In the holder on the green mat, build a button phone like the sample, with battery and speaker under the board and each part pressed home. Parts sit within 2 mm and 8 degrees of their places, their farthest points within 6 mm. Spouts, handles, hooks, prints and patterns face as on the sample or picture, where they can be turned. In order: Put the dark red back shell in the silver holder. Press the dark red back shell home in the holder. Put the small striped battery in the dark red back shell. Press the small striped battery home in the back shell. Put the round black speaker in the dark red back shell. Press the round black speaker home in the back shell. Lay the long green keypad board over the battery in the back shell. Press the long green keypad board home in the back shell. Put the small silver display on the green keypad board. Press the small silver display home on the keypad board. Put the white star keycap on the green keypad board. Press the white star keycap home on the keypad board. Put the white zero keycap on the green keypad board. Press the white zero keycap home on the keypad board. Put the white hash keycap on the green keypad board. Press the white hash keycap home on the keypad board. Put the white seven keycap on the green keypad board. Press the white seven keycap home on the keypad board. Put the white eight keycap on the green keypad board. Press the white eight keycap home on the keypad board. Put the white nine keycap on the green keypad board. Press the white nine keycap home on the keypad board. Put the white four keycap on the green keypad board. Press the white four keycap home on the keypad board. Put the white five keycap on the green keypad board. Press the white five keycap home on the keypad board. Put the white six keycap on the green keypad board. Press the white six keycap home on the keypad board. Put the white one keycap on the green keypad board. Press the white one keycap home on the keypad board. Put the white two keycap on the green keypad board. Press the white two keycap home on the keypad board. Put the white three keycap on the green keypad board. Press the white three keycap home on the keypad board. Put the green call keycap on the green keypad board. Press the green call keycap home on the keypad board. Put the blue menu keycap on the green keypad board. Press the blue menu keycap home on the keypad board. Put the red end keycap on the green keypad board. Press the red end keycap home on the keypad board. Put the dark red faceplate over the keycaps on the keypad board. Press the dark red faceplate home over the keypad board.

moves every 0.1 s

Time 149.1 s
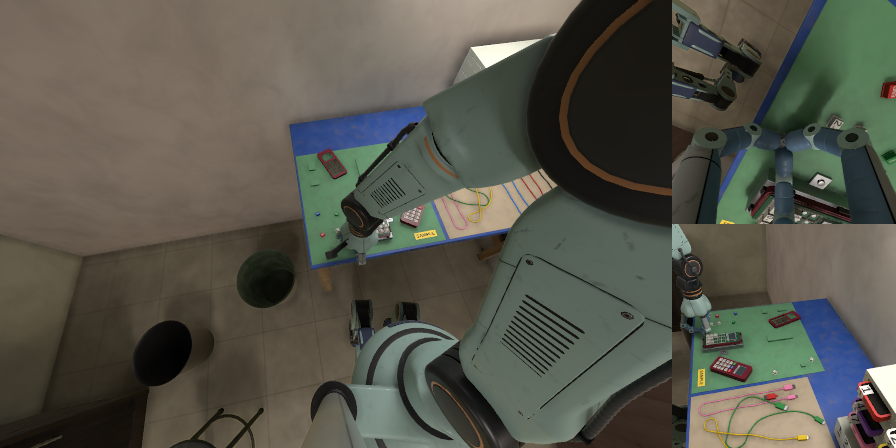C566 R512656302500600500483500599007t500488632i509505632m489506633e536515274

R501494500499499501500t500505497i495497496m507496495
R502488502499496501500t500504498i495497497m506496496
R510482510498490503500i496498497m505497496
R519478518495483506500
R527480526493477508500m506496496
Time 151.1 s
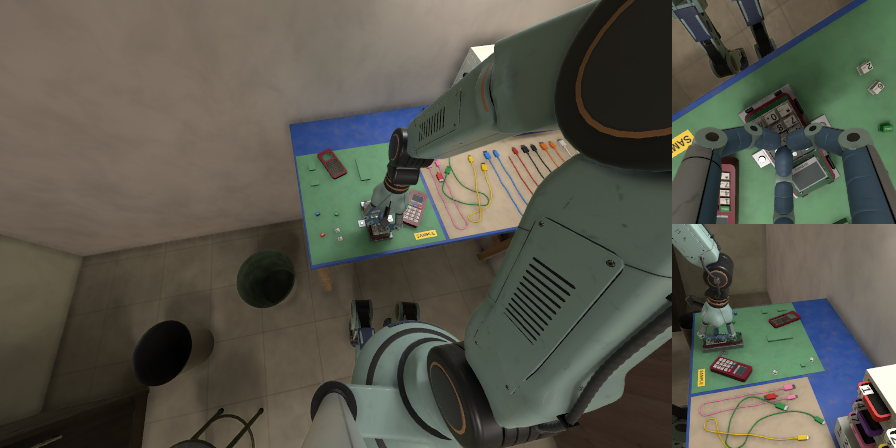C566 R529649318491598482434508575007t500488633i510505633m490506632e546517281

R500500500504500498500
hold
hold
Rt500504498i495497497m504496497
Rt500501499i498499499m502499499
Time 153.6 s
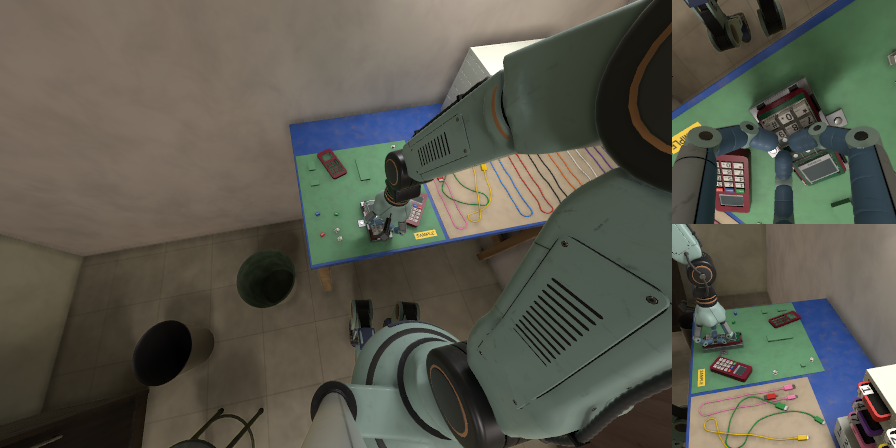C566 R532650318500600500434501575015t500485630i512507629m485508633e545514275

Rt500496506i505503507
R500505501t500492506i509505507m497502500
R500497501t500491506i510506507
R499491500t500491506i511507507
R495489499500501500500t500494504
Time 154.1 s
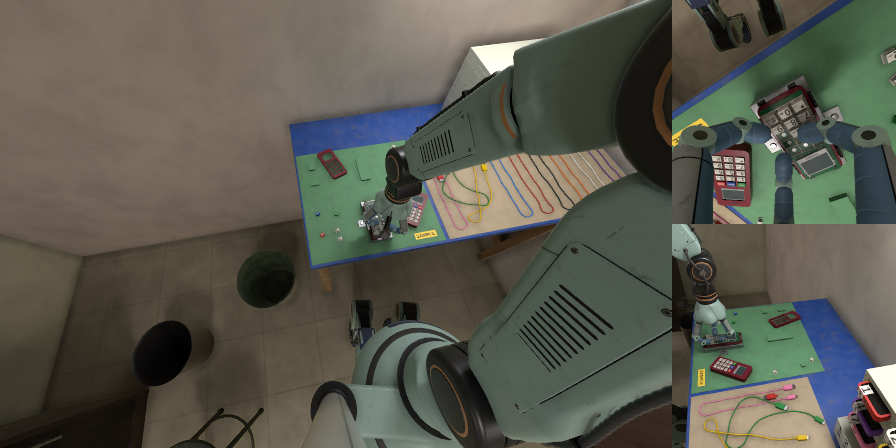C566 R532648318501600499434501575030t500476636i522513636m483510633e546513272

R486491499500502500500t500501499i500500499
R469498498500504500500t500504497i496497497
R455505497500507500500t500504496i495497496
R447509496500508500500
R449511496500507501500t500501499
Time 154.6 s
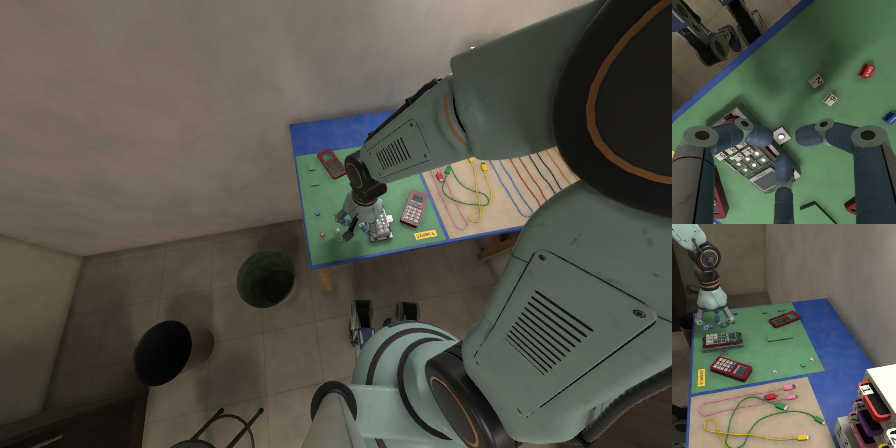C566 R511649317501600500443501582025t500480632i518510633m482510633e539514274

R456511496500506501500
R467510497500505501500
R480509498500503501500
R491507499
R497504500500501501500
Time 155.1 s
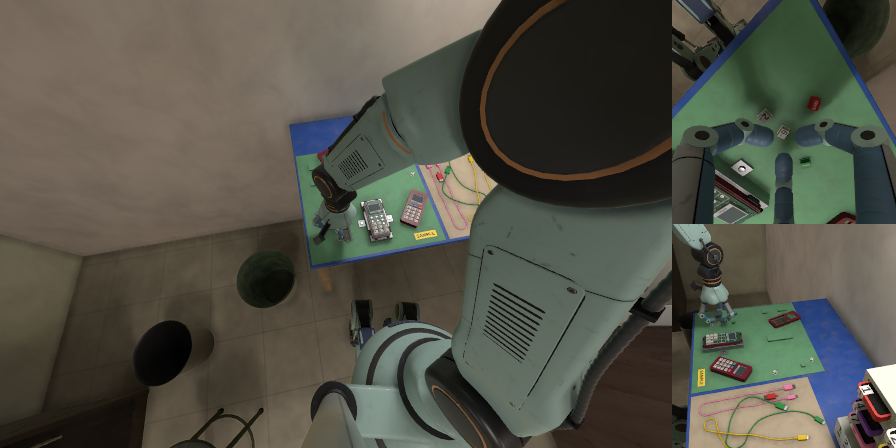C566 R499653315501600500448501585024t500480633i518510633m482510633e531518279

hold
hold
R500504500t500503500i497498500m504498500
R500508500t500504500i496497500m505497500
R500508500t500504500i496497500
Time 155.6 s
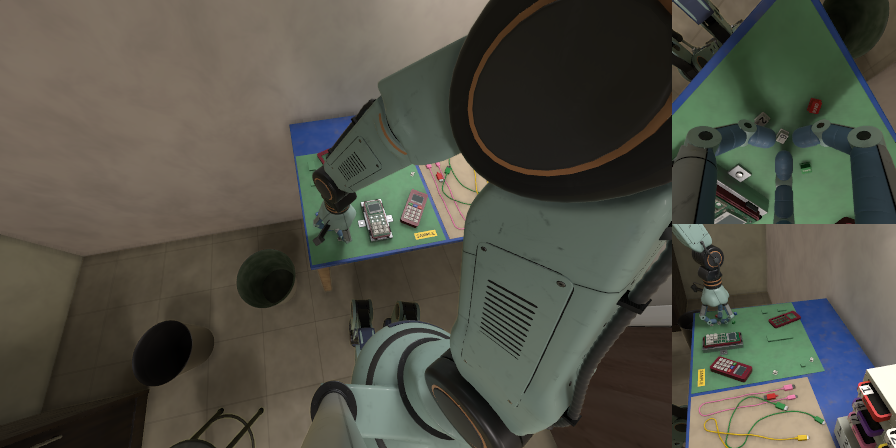C566 R499656315500600500448500586017t500483633i515508633m486508633e530519280

R500505500t500504500i495497500m505497499
Rt500504500i495498500m505497499
Rt500504500i495498500m505497500
Rt500504500i495497500m504498500
R500501500t500504500i495497500m504498500
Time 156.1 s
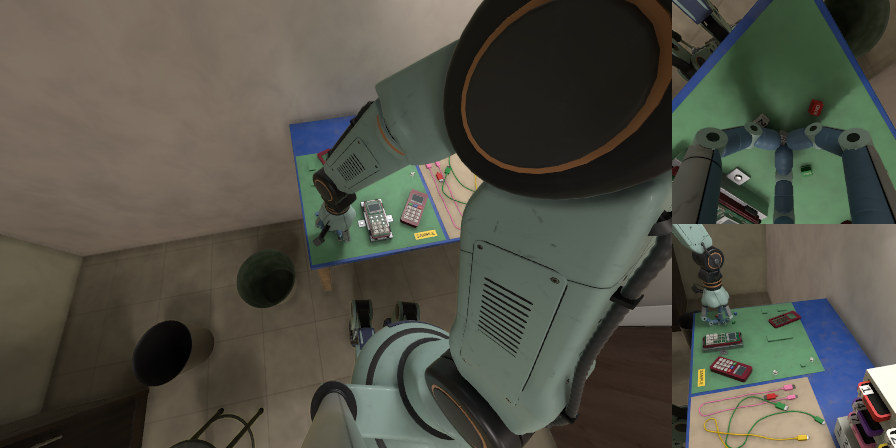C566 R499656316500600500448500586007t500488633i510506634m491505633e529520281

Rt500501498i497498497m503499497
Rt500502498m503498497
R501501500t500502497i496497495m504498496
R504495500t500504497i494496495m506497495
R509488501498502500500i494497496m506497496
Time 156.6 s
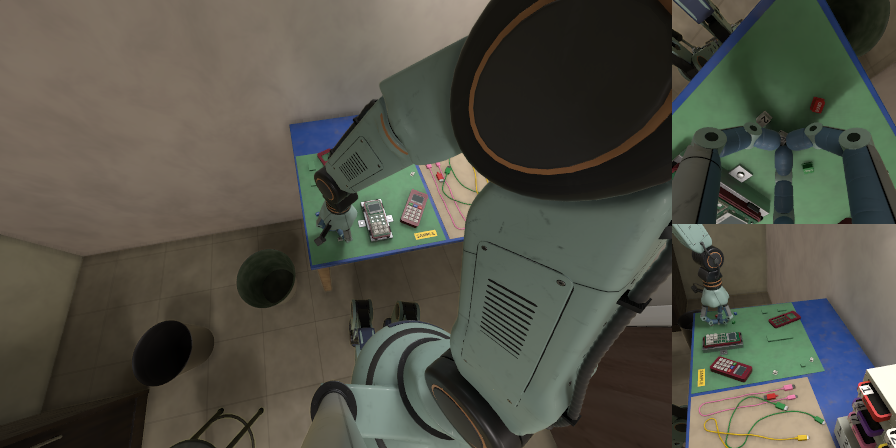C566 R500655316500600499449501586007t500487632i510506633m491505633e530519280

R525484503495507501500t500503498i495497497m505498497
R541483505493512501500
R552482506491515502500
R555484506490515503500t500504498i494497496m505497496
R550489506490514503500m506497496
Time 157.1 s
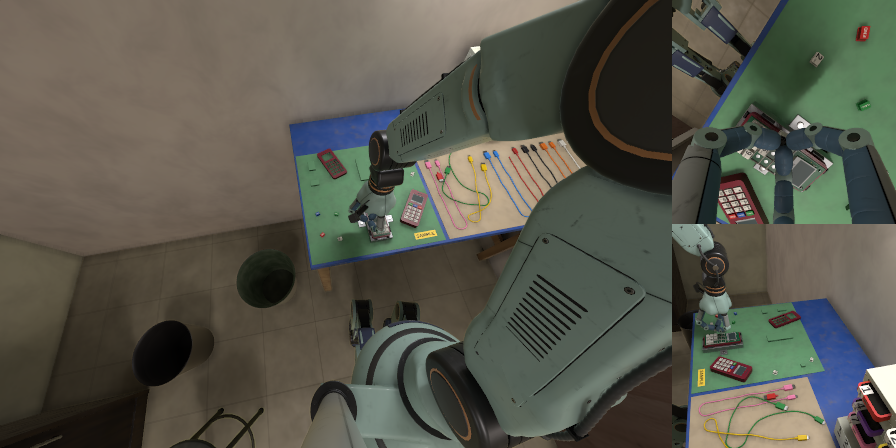C566 R524646318494599485470513595007t500488633i510506633m491505633e543515277

R540496504492512502500t500505497i493496495m507496495
R523504503495508501500
R509510501497504500500t500504497i494497496m506497496
R502508500t500503498i495497497m505498497
hold
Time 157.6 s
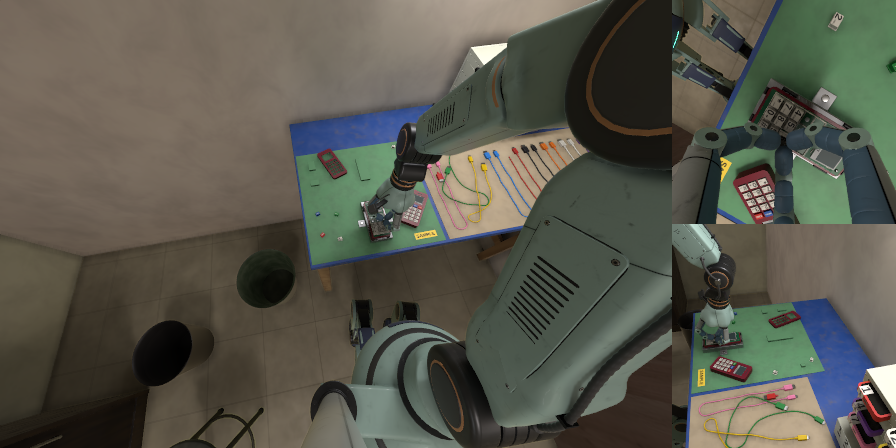C566 R532648319490597479480519596007t500488633i510506633m491505633e547517280

hold
R500503501
R501505502
R502504503
R502502503501500500500
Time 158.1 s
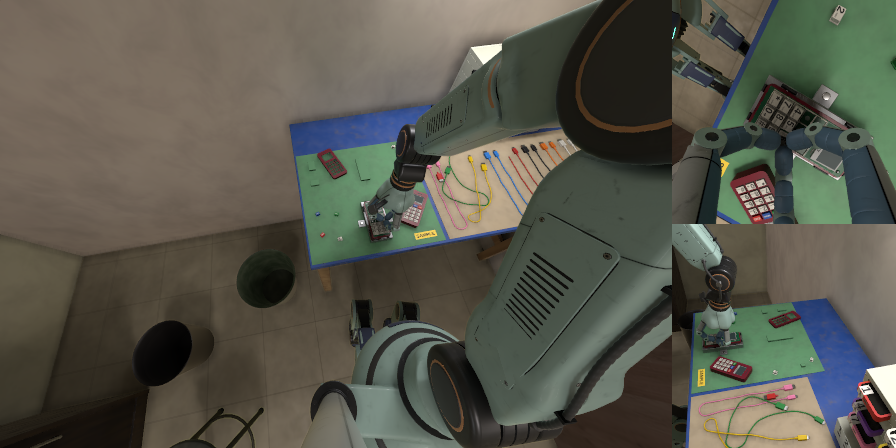C566 R533649320490597479480519596007t500487633i510506633m491505633e547518282

R501501501503500499500
R500500500505500498500
R500500500504500498500t500504497i493497495m505497496
Ri494498496m503497497
Rt500504498
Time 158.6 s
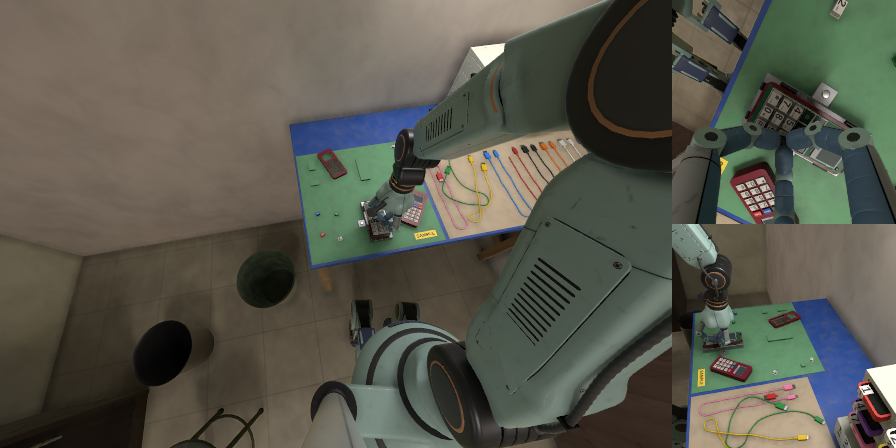C566 R533650320492598484480514597007t500487633i510505633m492505632e547517280

Rt500504497i494497495m504497496
Rt500503498i495498496m503498497
Rt500501499i498499499m501499499
R500499501t500499500i501501500m499501500
Rt500497500i503502500m497502500
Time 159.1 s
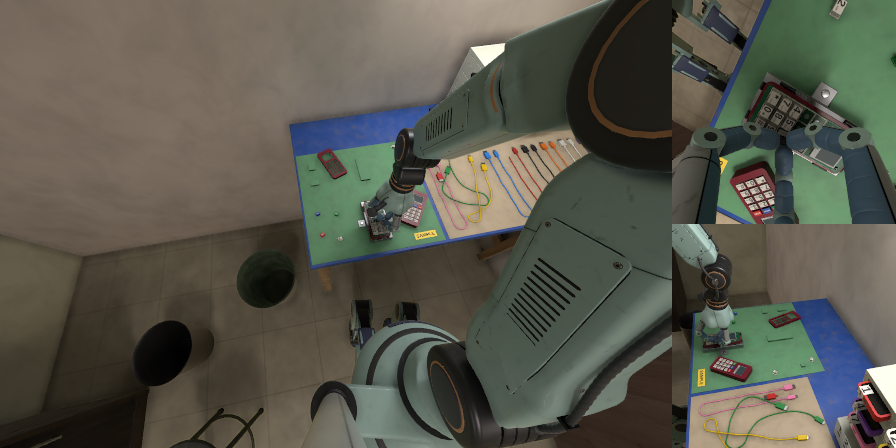C566 R533649320492598484480514597008t500486633i510506633m491505632e547517280

R500500500t500495500i505503500m495503500
Rt500497500m495503500
hold
hold
R500500500501500499500
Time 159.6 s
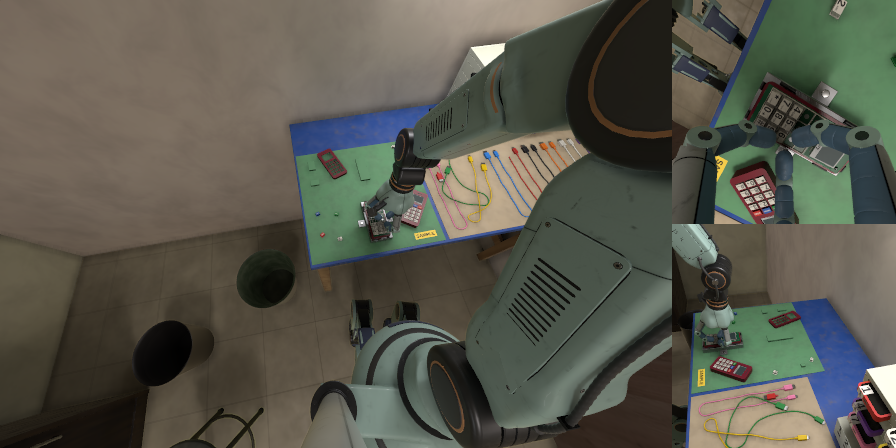C566 R533649320492598484480514597018t500483633i515508633m486508632e547517280

R500497500505500498500
R498495500508500496500i500500499
R496497503510500495500
R494499506510500495500
R496502505506500497500
